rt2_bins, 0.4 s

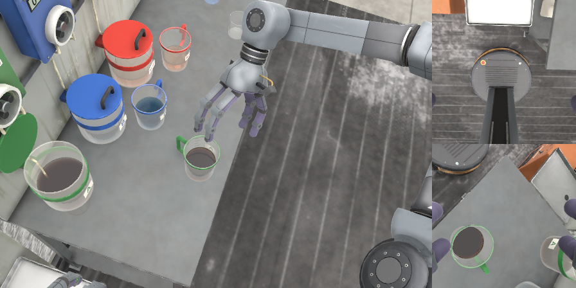R 407 -537 352, 3 58 -81, 65 61 46, 125, tips 22 -73 176, 22 72 176, -22 72 176, -22 -72 176. L 535 -12 460, 0 0 -100, 0 -100 0, 151, tips 22 88 176, 22 -88 176, -22 -88 176, -22 88 176. Camera 368 -57 1173, 6 -46 -88, -95 -31 10

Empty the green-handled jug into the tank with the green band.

0 130 109 102 164 143 87 43 128 128 128 128 128 128 128 128 128 128 128 128 128 128 128 128 128 128 0 128 128 128 128 128 128 128 128 128 128 128 128
